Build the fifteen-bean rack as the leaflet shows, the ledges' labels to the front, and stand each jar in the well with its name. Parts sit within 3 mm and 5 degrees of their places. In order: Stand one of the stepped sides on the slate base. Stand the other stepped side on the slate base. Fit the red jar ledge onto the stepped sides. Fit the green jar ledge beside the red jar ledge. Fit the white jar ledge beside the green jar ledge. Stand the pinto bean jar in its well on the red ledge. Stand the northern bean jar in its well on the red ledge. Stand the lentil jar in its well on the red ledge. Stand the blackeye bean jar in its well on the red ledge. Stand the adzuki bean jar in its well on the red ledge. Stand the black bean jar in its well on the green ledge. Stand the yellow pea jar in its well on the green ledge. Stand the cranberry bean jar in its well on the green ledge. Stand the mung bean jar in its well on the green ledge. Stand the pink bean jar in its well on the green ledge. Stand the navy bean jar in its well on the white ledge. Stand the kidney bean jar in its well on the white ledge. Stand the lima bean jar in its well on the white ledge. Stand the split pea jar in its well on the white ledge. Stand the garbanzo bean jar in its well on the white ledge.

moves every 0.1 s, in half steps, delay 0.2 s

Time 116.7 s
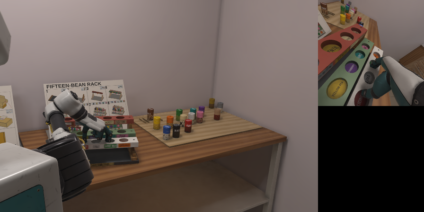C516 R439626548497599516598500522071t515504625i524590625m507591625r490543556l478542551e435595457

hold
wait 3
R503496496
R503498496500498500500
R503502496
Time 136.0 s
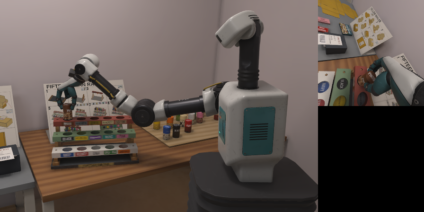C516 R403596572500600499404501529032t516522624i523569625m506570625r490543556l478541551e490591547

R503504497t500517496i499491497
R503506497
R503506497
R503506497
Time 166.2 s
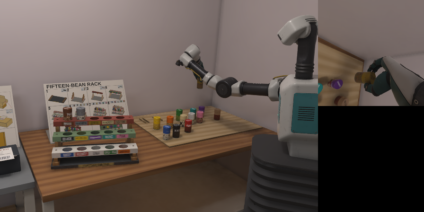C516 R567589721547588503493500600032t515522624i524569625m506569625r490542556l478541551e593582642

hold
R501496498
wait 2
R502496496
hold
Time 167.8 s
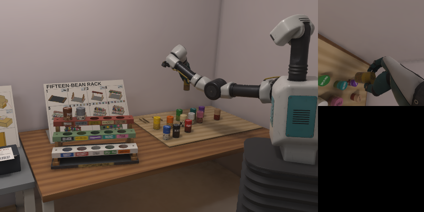C516 R537589699546588507485500599032t515522624i524569625m506569625r490542556l478541551e570581622

B530556534
B532559536
B533560536
B533561537
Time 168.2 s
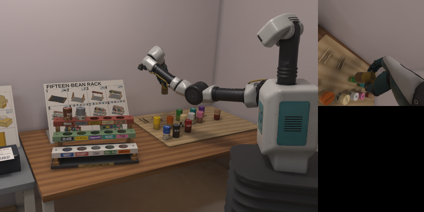C516 R502589668545588512475500597032t515522624i524569625m506569625r490542556l478541551e542581594

B532559536
B532558535
B531556533
B529552531
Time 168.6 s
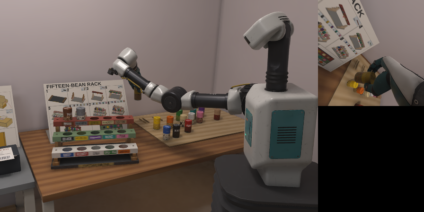C516 R468589630544588517465500594032t515522624i524569625m506569625r490542556l478541551e516581562

B526546529
B523542526
B519535521
B516528517
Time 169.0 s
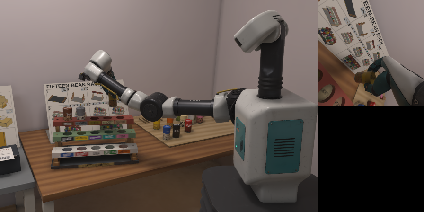C516 R443589596542588521456500590032t515522624i524569625m506569625r490542556l478541551e497581533

B512521513
B507513508
B503506503
R506496501
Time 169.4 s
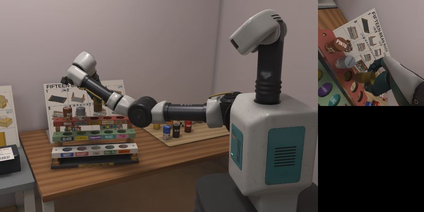C516 R433589580541588522453500588032t515522624i524569625m506569625r490542556l478541551e490581520

hold
hold
hold
hold
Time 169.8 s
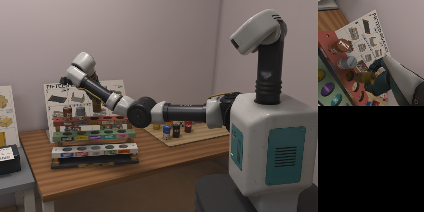C516 R433589581541589522453500588032t515522624i524569625m506569625r490542556l478541551e489581519

hold
hold
hold
R497500492498500501500
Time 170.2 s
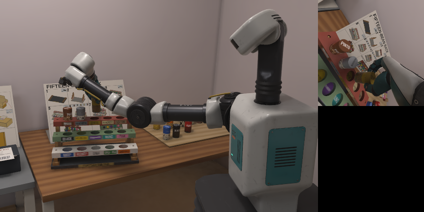C516 R433589580541588522453500588032t515522624i524569625m506569625r490542556l478541551e489581519

R488508489
R491518489497500500500
R498524494
R503522498
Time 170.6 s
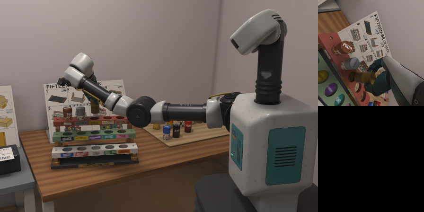C516 R431591579541589521453501588032t515522624i524569625m506569625r490542556l478541551e489581518

R504512499
R504504499
hold
hold
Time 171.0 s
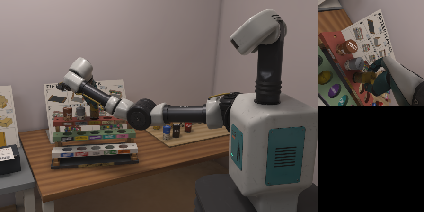C516 R431595579541589521453501588032t515522624i524569625m506569625r490542556l478541551e489583518

hold
R502498496501502502500
R502500496
R503504495
R505504496
R503504498
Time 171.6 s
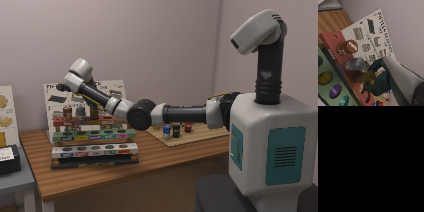C516 R431596579541589521454501589032t515522624i524569625m506569625r490542556l478541551e489584518

R503504498
R503506498
R503506498
R503504498
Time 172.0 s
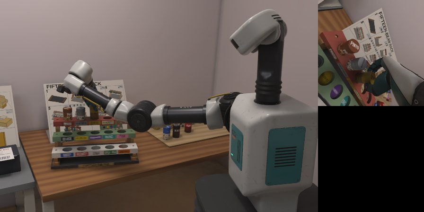C516 R431598579541589521454501589032t515522624i524569625m506569625r490542556l478541551e490585518

R503504498
R503504498
R503504498
R504502499
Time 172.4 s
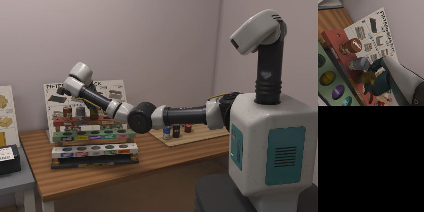C516 R431600579541589521454501589032t515522624i524569625m506569625r490542556l478541551e490587518

hold
R503500498
hold
hold
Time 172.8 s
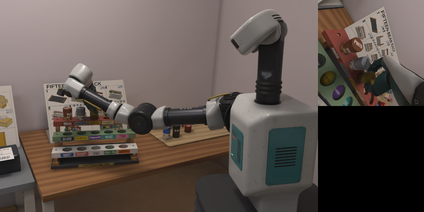C516 R431600579541589521454501589032t515522624i524569625m506569625r490542556l478541551e490587518

R503496498
hold
hold
hold
R503496498t501517496m499492498r500501500
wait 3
Rt500512498i499494499m500495499
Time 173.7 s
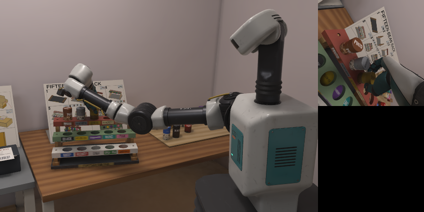C516 R431600579541589521454501589032t515522624i524569625m506569625r490543556l478541551e490587518

Rt500504500i500498500m500498500
Rt500499500i500501500m500501500
Rt500497500i500503500m500503500
Rt500495500i500506500m500507500
Rt500495500i500506500m500507500r500500503l501498503
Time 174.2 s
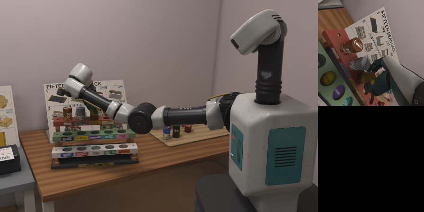C516 R431600579541589521454501589036t515520625i524570625m506570626r490543556l478541551e490587518

Rt500498500r500498506l501498505
Rt500501500m501501500r500499504l500499504
R503492498r500498505l500500502
R503474498r500498504l500500502
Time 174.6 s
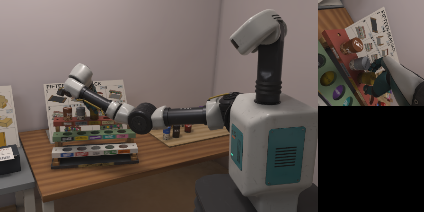C516 R431600579541589521454501589045t515516625i524576625m506577626r490542561l479539555e490587518

R503456498t500494500i500506500m500506500
R503444498r500500502l500500502
R505448496l500500502
R505464496r500500501
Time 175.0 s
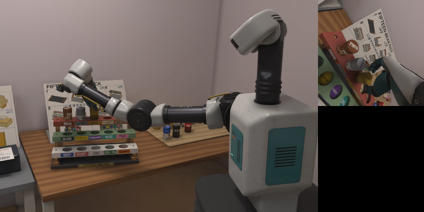C516 R430594579541589521454501589053t515513625i524581625m506581626r490540565l478539557e489582518

hold
Rl501500501
hold
hold
B499500495
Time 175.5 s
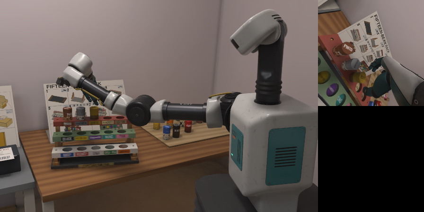C516 R431590579541589521454501589056t515511625i524582625m506582626r490540566l479539559e488579517

R504496499 B498499483
B497498468
B495498453
B493498442
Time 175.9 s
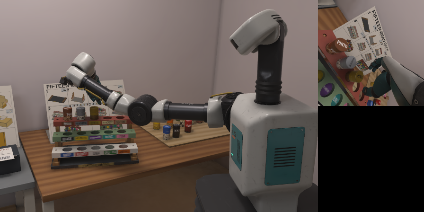C516 R438590586542589519458501591056t515511625i524582625m506582626r490540566l479539559e493579523

B492497435
B492497433
B492497434
B493497440
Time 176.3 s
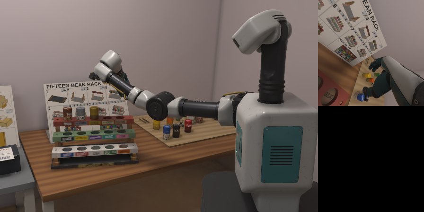C516 R471590613545589510476501597056t515511625i524582625m506582626r490540566l479539559e512579539

B494498450
B496498463
B498499479
hold
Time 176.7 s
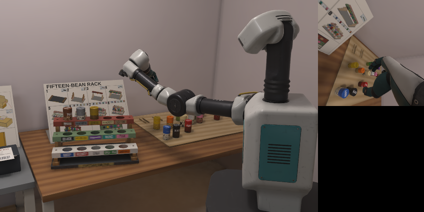C516 R500590629545589503492501600056t515511625i524582625m506582626r490540566l479539559e529579550

hold
hold
hold
hold
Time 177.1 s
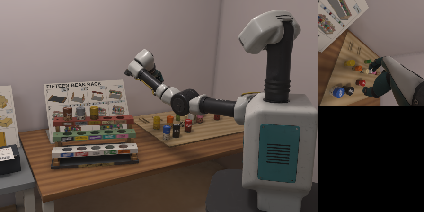C516 R502590629546589503493501600056t515511625i524582625m506582626r490540566l479539559e531579550

R516506508500502504500
R529518522500502509500
R547532539501504516500
R561542551500506521500
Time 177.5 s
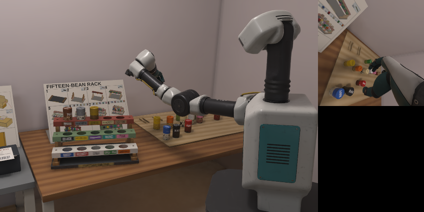C516 R504592632543590502493501600056t515511625i524582625m506582626r490540566l479539559e533581552

R571546558501508523500
R570548560501506523500
R569548557501506523500
R569548557501506523500
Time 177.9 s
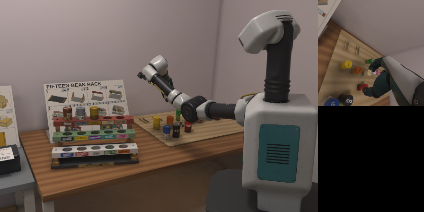C516 R517602644529596501498500600056t515511625i524582625m506582626r490540566l479539559e546590561

R569548557501508523500
R568548559501508523500
R569548557501506523500
R566546555502506522500
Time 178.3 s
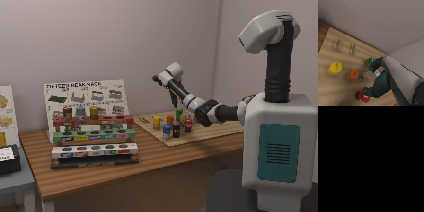C516 R530613656513599500503500600056t515511625i524582625m506582626r490540566l479539559e562595568

R554536542502504517500
R539524530501504512500
R522510514501502507500
hold
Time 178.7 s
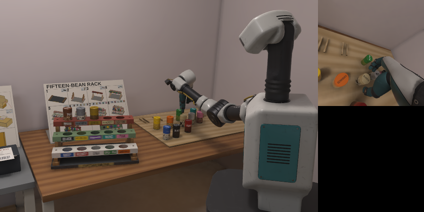C516 R540622666501600500506500600056t515511625i524582625m506582626r490540566l479539559e573595571

hold
hold
hold
hold
hold
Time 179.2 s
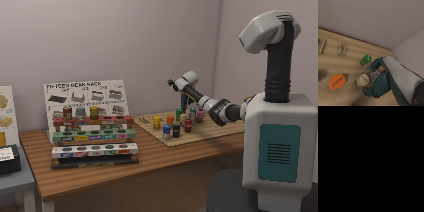C516 R541622667500600500506500600056t515511625i524582625m506582626r490540566l479539559e574595572

R503496495
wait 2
R503512495
R501528494
R501542494
R501542494t500505500i500495500m500494500
R501534494
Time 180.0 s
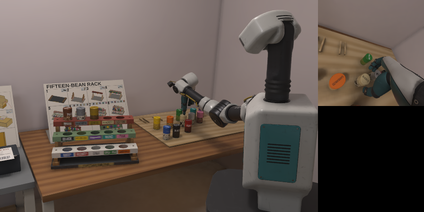C516 R541626667500600500506500600056t515511625i524582625m506582626r490540566l479539559e575597571

R502518496t500505500i500495500m500494500
R502506496t500504500i500495500m500494499
Rt500504500i500495500m500494500
Rt500504500i500495500m500494500
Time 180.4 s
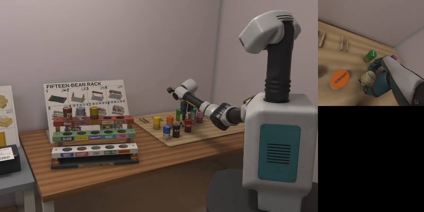C516 R541633667500600500506500600046t515516625i524577625m506576626r490540566l479539559e576599570

R503496495t500504500i500495500m500495500
Rt500505500i500495500m500494500
Rt500501500i500495500m500499500
Ri500499500m500498500
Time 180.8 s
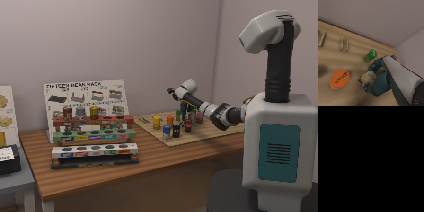C516 R540633667500600500506500600035t515520625i524570625m506570626r490540566l479539559e576599570

Rt500508498i499497499m500496498r500500499l500500499
Rt501515497i499495498m500493497r500500497l500500497
hold
Ri499494499m500493498r500500497l501500497
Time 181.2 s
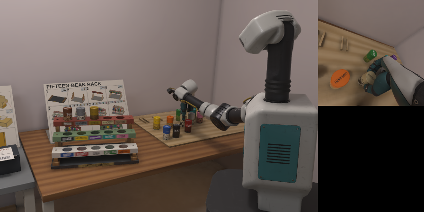C516 R541633667500600500506500600033t515520624i524569625m506568626r490540565l479539559e576599570

R503484495r500500497l501501498
R503466495r500500497l501501498
R502436496r500500497l500500498
R502408496
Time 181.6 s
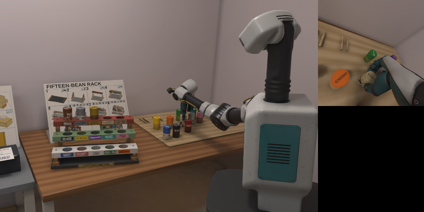C516 R540631667500600500506500600032t515521624i524568625m507568626r490540561l479540555e576599571

R495392488500498500500r500501497l500500498
R484390475500494500500t501514497l500501498
R463406460500488500500t501516496i499493498m499492497
R442430442500480500500t501518496i499492498m499491497r499501499l500501499
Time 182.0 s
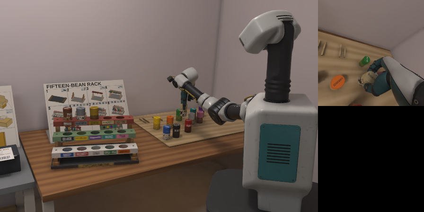C516 R539612665500600500505500600032t515521624i524568625m507568626r491540558l479540552e572592572

R427456429498476499500l500501499
R419474423498474499500r500501499
R418480425500472500500r500501499
R416484424500472500500
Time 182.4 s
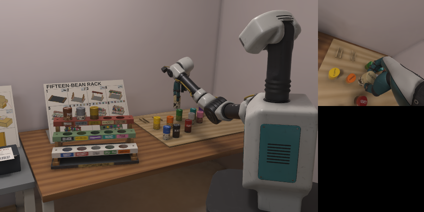C516 R525602653500600500489500599032t515522624i524568625m506568626r490541557l478542551e567593570

R417482422500472500500
R417482422500472500500
R417482422499472502500
R418484425497474501500
